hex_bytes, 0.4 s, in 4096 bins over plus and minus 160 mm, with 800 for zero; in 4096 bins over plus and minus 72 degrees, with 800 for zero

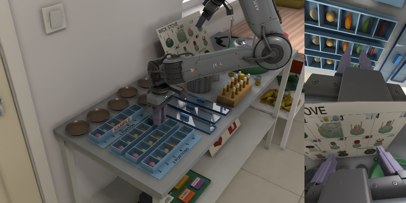R 253 483 1504, -34 87 35, 53 -12 84, 94. L 27 667 927, 0 100 0, 58 0 81, 22. Base. Camera 739, 0 53 84, 100 0 0

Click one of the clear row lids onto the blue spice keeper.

8008008008008008000007D698A7E2800800800C41800800800
